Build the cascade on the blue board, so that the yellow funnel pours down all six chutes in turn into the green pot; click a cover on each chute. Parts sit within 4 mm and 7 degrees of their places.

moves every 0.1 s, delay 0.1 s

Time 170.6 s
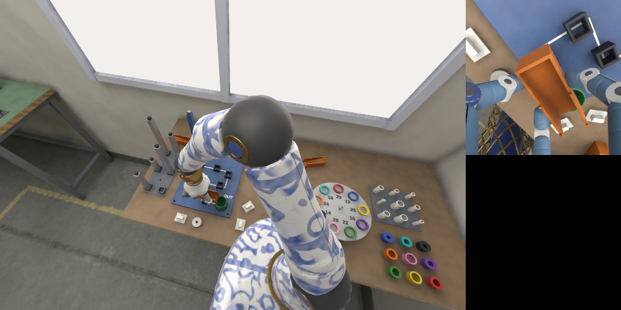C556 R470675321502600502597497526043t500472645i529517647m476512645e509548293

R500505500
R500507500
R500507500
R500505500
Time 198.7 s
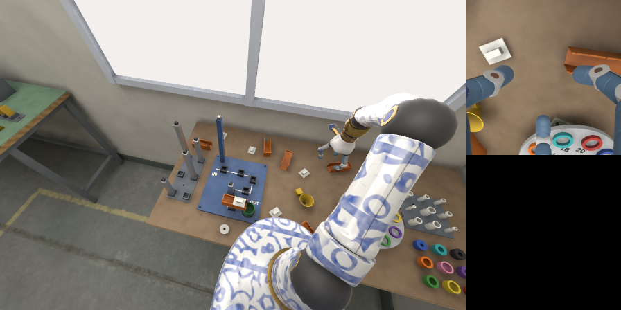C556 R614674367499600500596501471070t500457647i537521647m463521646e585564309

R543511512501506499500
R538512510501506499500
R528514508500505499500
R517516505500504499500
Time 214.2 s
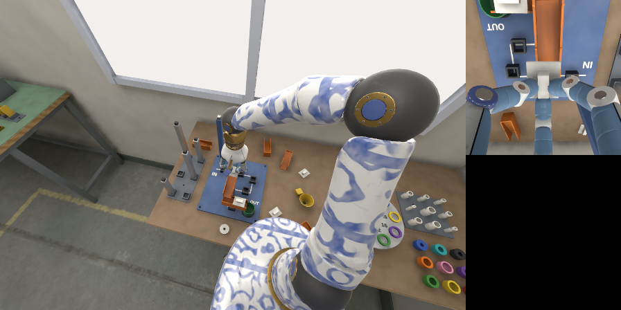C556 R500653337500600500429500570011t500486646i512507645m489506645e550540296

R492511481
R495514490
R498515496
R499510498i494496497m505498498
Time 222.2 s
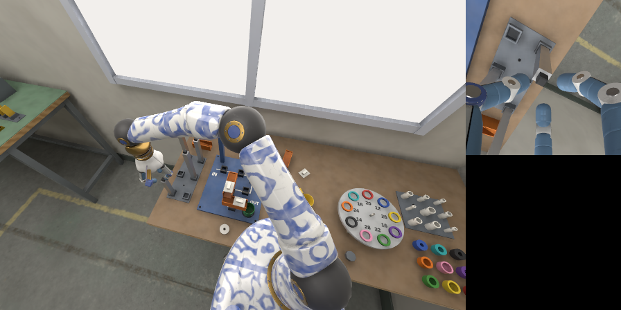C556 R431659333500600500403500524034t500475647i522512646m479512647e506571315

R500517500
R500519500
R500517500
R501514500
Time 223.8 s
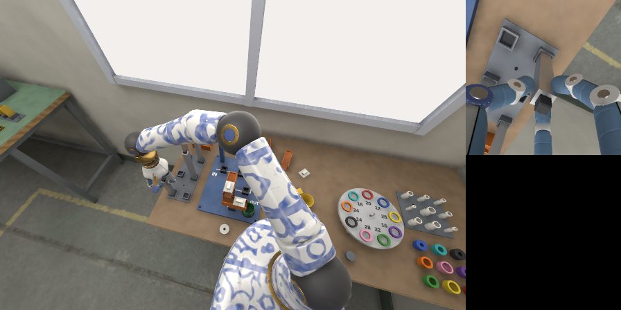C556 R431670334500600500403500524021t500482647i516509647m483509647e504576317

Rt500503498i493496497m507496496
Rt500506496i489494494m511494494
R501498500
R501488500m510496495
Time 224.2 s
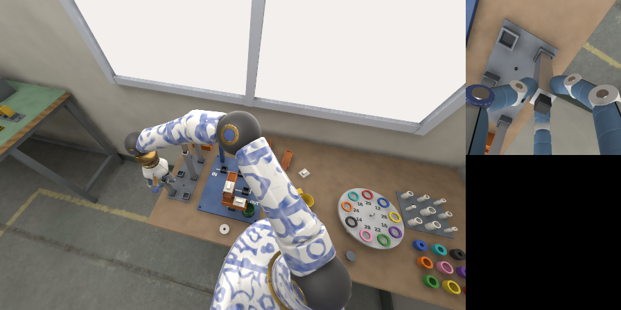C556 R431670334500600500403500524018t500484645i515507646m484508646e504576317

R501477500i489496495
R506471499
R513469500
R524467500
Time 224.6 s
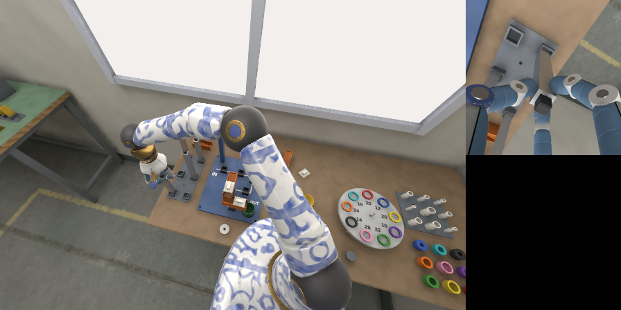C556 R434659334500600500403500524018t500484645i515507646m484508646e509569315

R533466500e533473496
R539466501
R542466501
R544468500
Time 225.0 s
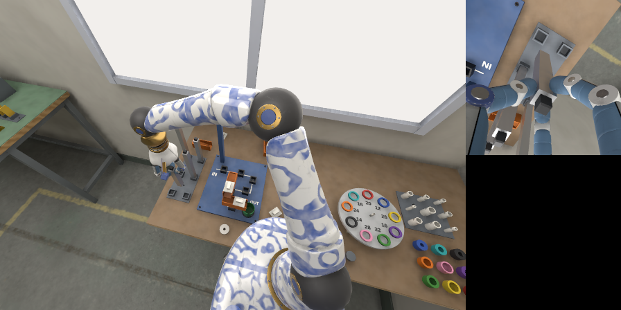C556 R447646334499600500403499524018t500484645i515507646m484508646e520559313

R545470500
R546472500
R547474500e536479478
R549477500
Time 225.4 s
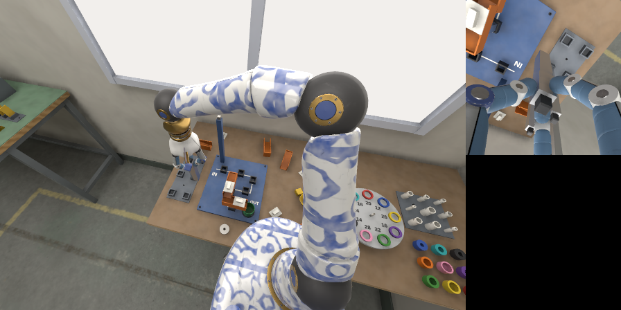C556 R469632334499600501403499523018t500484645i515507646m484508646e541544302

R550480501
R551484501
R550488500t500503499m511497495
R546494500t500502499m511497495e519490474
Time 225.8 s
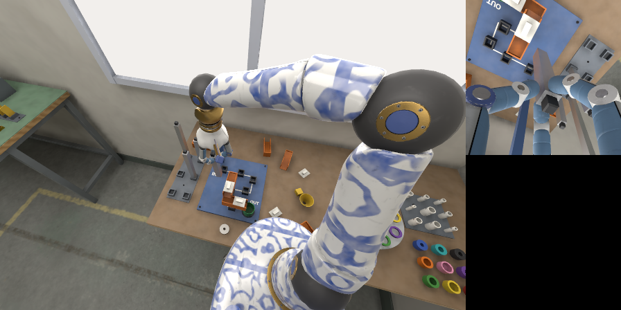C556 R491625335499600501403499523006t500488643i508504643m490505643e553536287

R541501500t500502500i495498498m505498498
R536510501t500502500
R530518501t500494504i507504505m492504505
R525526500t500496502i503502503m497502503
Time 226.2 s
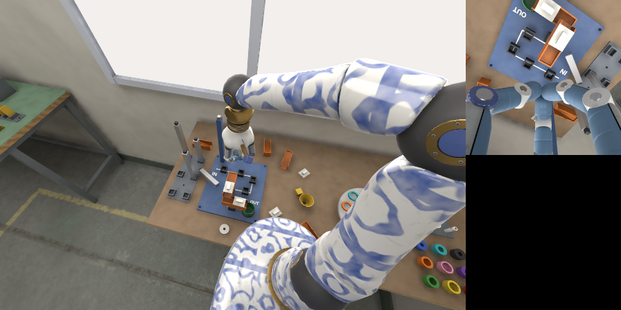C556 R507629335499600500403499523004t500488644i507504643m491505643e559534281

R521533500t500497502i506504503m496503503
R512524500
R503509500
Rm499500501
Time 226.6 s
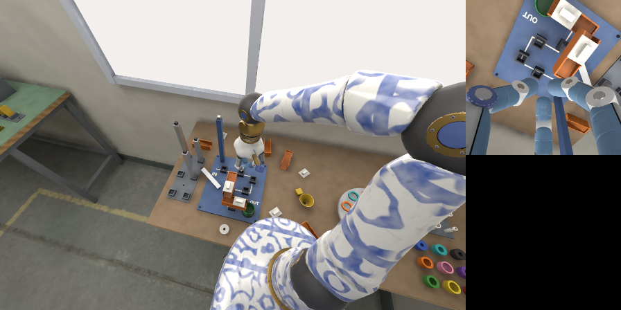C556 R512638335500600500403500523013t500485646i512507646m488507646e561536283

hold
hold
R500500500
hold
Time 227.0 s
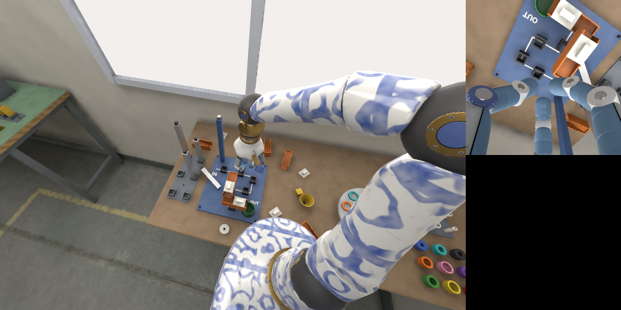C556 R512638335500600500403500524014t500485646i513508646m487507647e561536283

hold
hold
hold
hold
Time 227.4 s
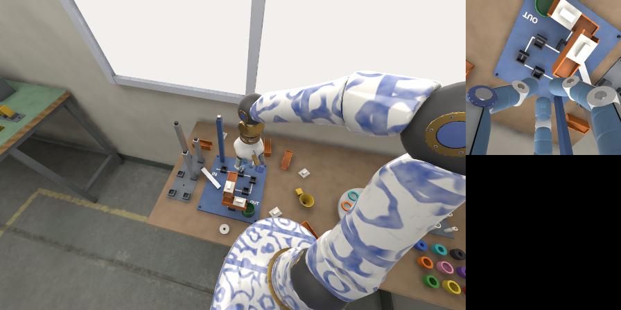C556 R512638335500600500403500524014t500485646i513508646m487507647e561536283

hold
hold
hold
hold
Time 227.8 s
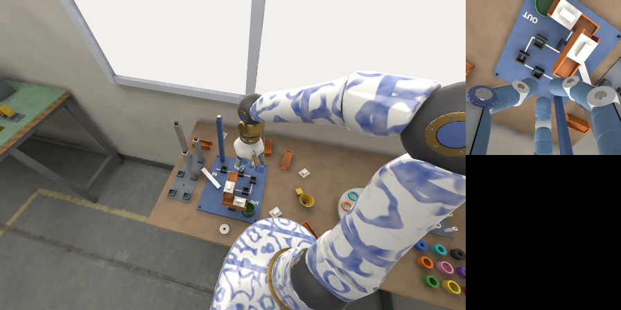C556 R512638335500600500403500524014t500485646i513508646m487507647e561536283

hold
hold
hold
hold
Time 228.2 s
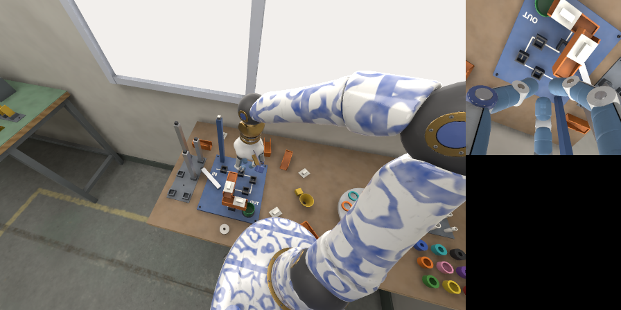C556 R512638335500600500403500524014t500485646i513508646m487507647e561536283

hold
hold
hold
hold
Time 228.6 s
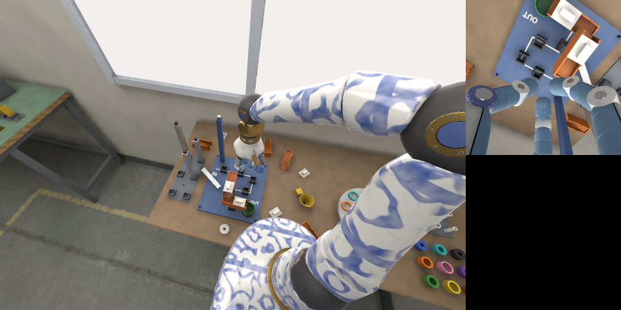C556 R512638335500600500403500524014t500485646i513508646m487507647e561536283

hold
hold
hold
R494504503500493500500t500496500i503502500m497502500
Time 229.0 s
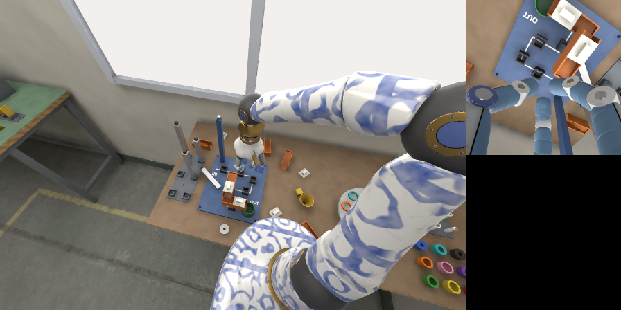C556 R512638335500600500403500524014t500485646i513508646m487507647e561536283

R488509506500485500500t500490500i508505500m492505500
R485512507499482500500t500486500i512507500m488507500
R485511507500482500500m490506500
R485511507500482500500
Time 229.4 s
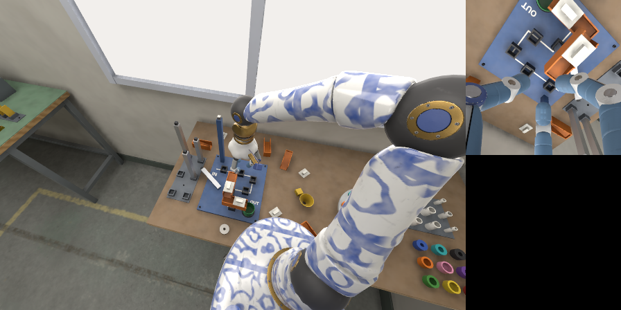C556 R506643338500600500400500499039t500472646i523514646m477513647e562540293

R485511507500483500500
R485511507500483500500
R485510506500482500500
R485510507500482500500
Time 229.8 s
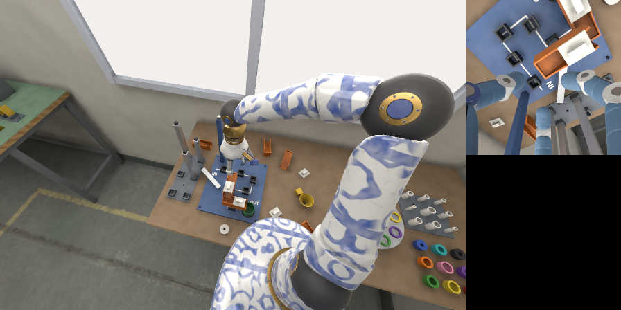C556 R500647341500600499404500473043t500470646i525515646m474515647e560546303

R485511507500483500500
R485511507500483500500
R486511507500482500500
R486511507500482500500
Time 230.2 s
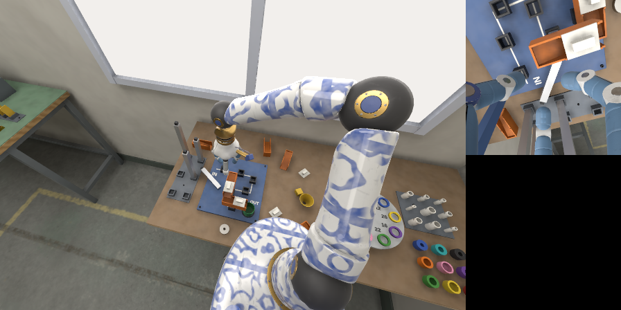C556 R494652344501600499413500451044t500470646i525515646m474515647e558551309

R486511507501483500500
R486512506501483500500e494517516
R486512506500482500500
R487512507500482500500
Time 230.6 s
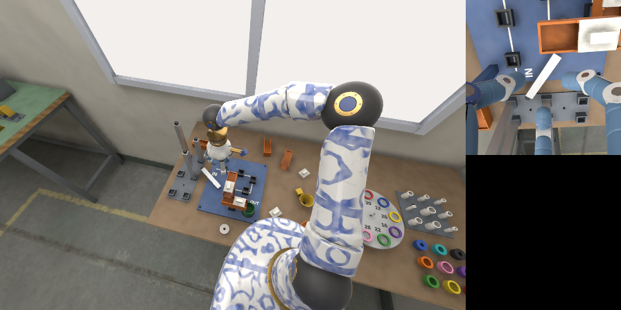C556 R488657347501600499429500430044t500470646i525515646m474515647e555558317

R487513506500482501500
R488514506500483501500
R489515506500483500500
R489515505500482500500
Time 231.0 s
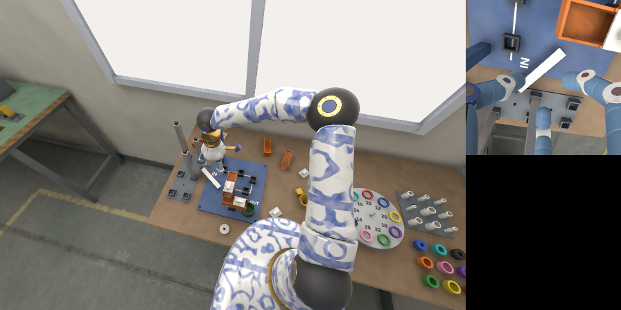C556 R481664350501600499453499412044t500470646i525515646m474515647e550568324

R489515504500482500500
R490516504500482500500
R491517504500483500500
R493518503500483500500
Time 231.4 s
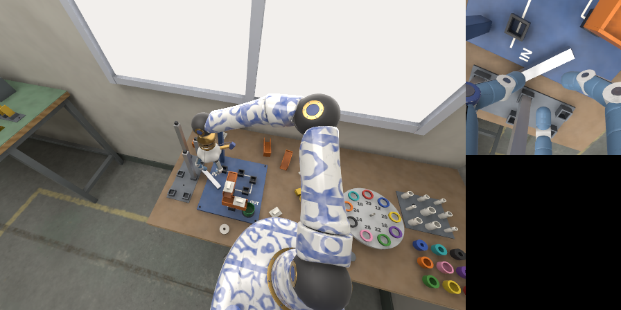C556 R477671351502600498479499402044t500470646i525515646m474515647e546575328

R494518504500483501500
R495518503500482501500e497520509
R496518502500482500500e498519508
R498518501500483500500e497515506
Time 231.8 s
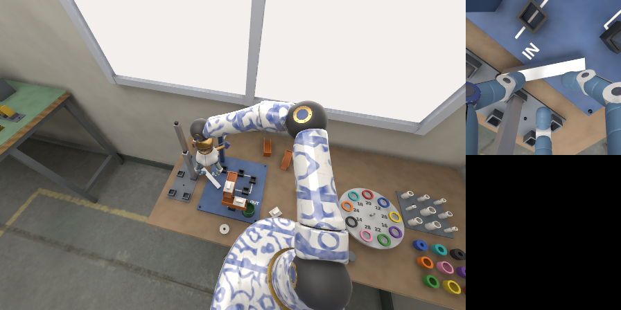C556 R475678353502600498503498400044t500470646i525515646m474515647e545581331

R499517500500485500500
R499510500500491500500
hold
hold
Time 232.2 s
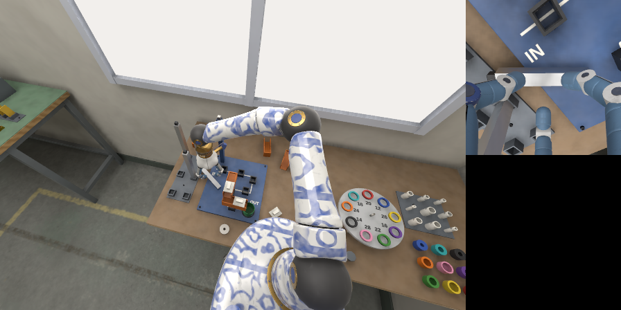C556 R474684353502600498520498402044t500470646i525515646m474515647e544586333

hold
hold
R501504500499501501500
R502509501
R502514501499500501500
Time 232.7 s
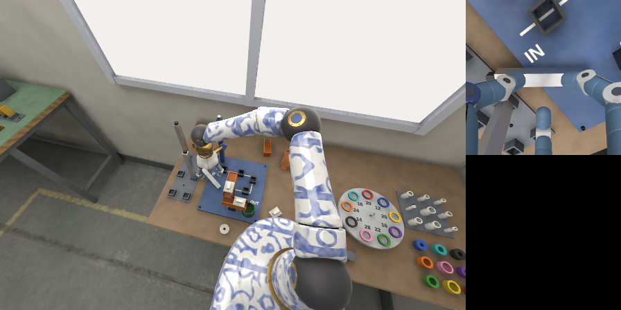C556 R474685353501600498519497402044t500470646i525515646m474515647e544587333

R501517500
R500516499
R500514499
R501510500
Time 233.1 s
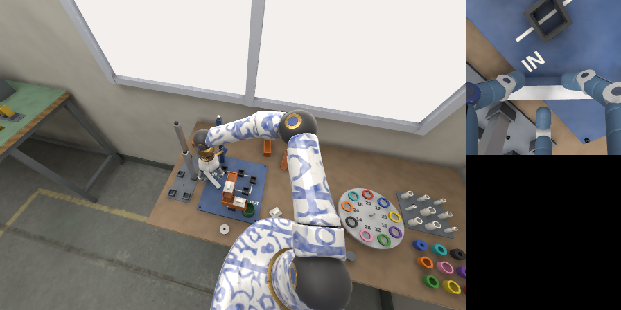C556 R475692353501600497520497402044t500470646i525515646m474515647e544591334

R501507500
R500504500
hold
hold
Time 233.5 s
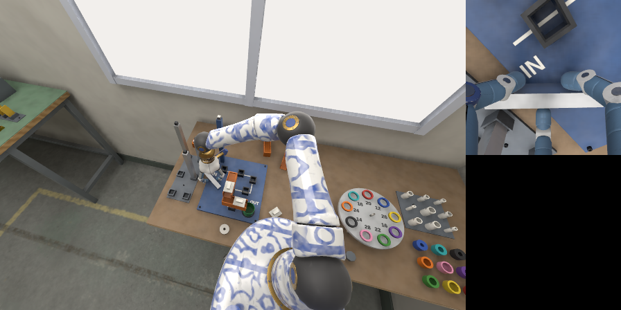C556 R475695353501600497520497402044t500470646i525515646m474515647e543592335

hold
Rt500505500i496497500m505497500
Rt500510500i491495500m510494500
Rt500511500i490494500m510494500
Rt500502499i497498499m503498498
Rt500504498i494497497m507496496
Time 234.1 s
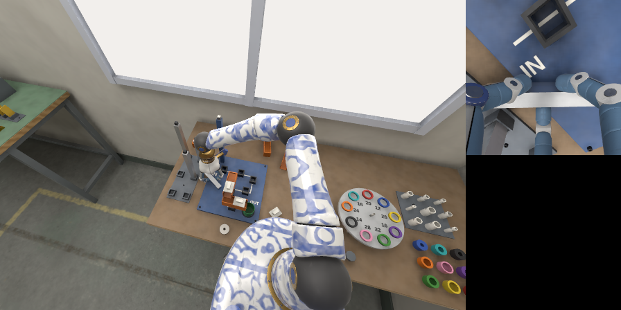C556 R475694353501600497520497402027t500479647i518510647m481511648e543592335

Rt500507496i490496495m512493493
Rt500508497
Rm513492494
R500493499500502499500i492500497m514491494
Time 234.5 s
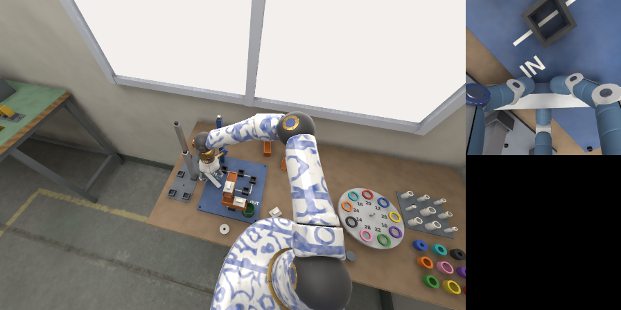C556 R475695353501600497520497402022t500482645i515507644m481511646e543592335

R500481499501504497500m513491494
R500468500502507495500i492501498m512492494
R500460500502511492500i492502498e490477492
R501457499503513490500e488476490
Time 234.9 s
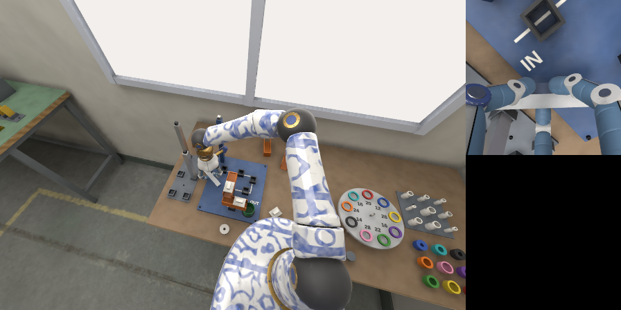C556 R475685353506600499511498401022t500482645i515507644m481511646e540584332

R502456498503513490500
R505455498504513490500
R507456498505513490500
R511459497505513490500
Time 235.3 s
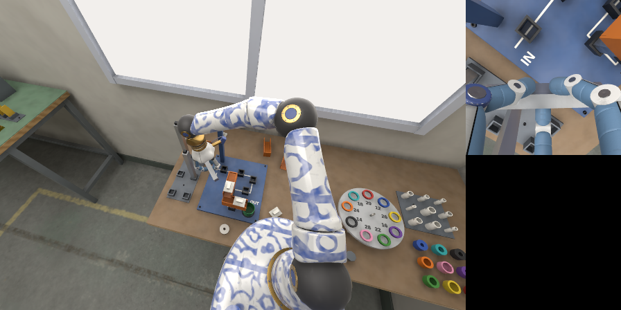C556 R477668352519598501494503400022t500482645i515507645m481511646e537575328

R515463495505513490500i492503498m513491494
R519469494505512491500e501481488
R523477493505510492500t500505498i493497496m513493494
R528487492505510493500
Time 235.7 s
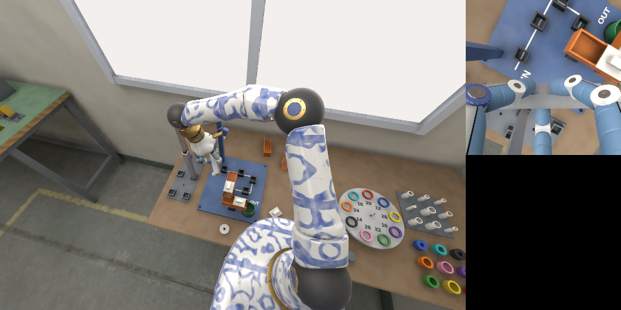C556 R485651350534594505474514404022t500482645i514508645m480511647e536563320

R534496491506510492500
R538502492506511491500
R541505494507512491500i494500498m513492494
R542506497508512491500i494501498
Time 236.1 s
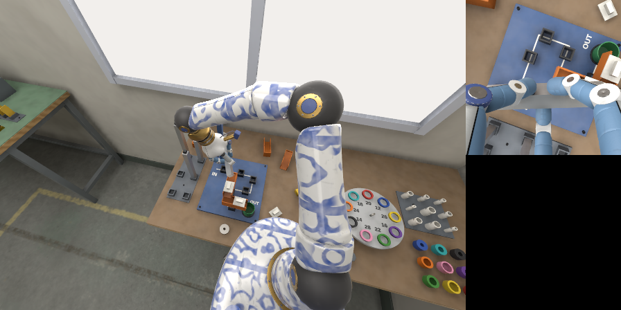C556 R498649347544589507464525410020t500483644i514505643m481511647e539558317

R543505499509511491500e509494495
R542505501509511491500m513491493
R543506503510511491500
R543506503510511491500i493502498
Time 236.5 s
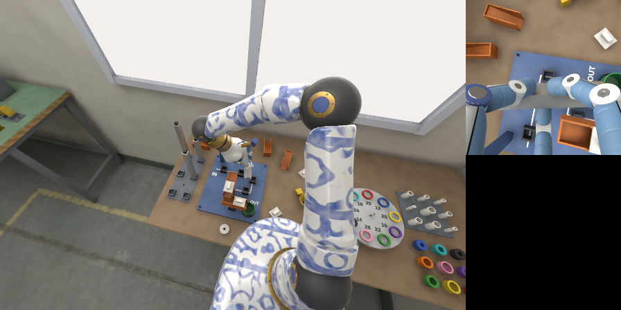C556 R517652347557582510453542422020t500483644i514505643m481511647e543554314

R543505504510510491500m512491494
R542505505511510491500
R542506506512509491500
R542506507512509492500e507505504
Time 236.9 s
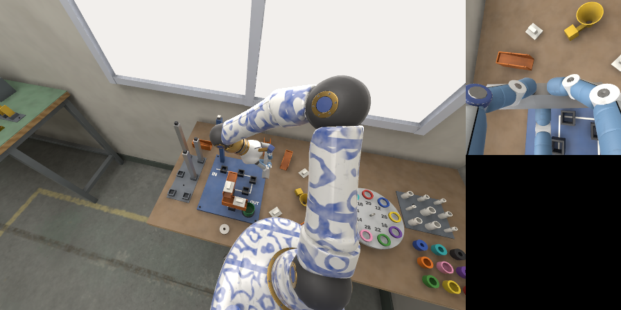C556 R538654349570570512448562441020t500483644i513505643m480511647e546553313

R542506507512509492500e509506506
R542506507512508492500
R541506508513507492500
R542506508513507492500
